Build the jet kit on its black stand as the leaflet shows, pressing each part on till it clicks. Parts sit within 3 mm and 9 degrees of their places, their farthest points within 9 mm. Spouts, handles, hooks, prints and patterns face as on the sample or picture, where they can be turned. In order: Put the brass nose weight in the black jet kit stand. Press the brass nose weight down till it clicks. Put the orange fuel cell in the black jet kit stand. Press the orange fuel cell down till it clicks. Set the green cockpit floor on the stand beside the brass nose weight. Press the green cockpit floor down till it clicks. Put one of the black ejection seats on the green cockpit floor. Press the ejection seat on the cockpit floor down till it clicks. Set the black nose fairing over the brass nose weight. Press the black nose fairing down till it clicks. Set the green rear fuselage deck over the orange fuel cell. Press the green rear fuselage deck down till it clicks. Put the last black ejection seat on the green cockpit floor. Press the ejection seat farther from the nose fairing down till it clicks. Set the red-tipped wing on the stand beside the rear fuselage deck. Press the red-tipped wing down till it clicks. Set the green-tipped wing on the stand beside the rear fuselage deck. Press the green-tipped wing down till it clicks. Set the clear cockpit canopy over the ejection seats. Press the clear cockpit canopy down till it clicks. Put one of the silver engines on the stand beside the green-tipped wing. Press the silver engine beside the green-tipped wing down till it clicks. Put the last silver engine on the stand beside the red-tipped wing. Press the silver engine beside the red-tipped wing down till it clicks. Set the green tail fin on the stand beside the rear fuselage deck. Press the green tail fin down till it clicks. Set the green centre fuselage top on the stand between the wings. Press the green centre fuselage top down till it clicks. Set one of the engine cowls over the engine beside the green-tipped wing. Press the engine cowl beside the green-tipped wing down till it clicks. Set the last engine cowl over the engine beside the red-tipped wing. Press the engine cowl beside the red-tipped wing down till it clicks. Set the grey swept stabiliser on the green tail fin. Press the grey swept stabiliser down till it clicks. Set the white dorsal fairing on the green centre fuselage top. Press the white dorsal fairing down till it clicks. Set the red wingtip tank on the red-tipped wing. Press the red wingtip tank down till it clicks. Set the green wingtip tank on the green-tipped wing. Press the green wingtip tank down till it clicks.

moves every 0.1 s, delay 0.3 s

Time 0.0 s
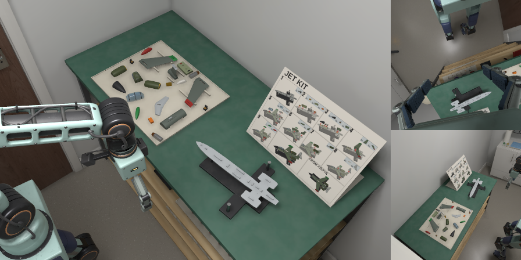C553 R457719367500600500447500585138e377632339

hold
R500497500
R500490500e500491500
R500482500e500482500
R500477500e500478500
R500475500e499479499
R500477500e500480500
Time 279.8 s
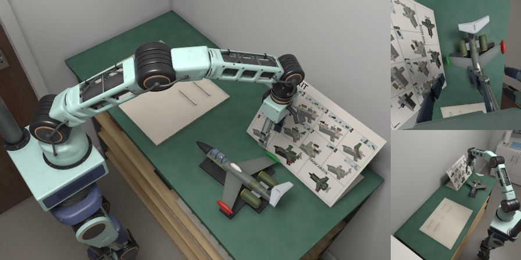C553 R559742427501600500433500426070e475654411

hold
hold
hold
hold
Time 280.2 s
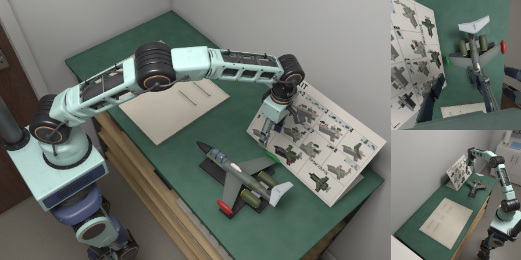C553 R559742427501600500433500426070e475654411

hold
hold
hold
hold
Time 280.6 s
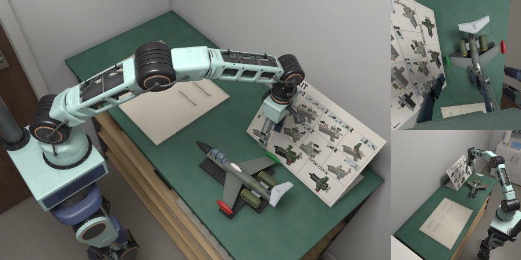C553 R559742427501600500433500426070e475654411

done
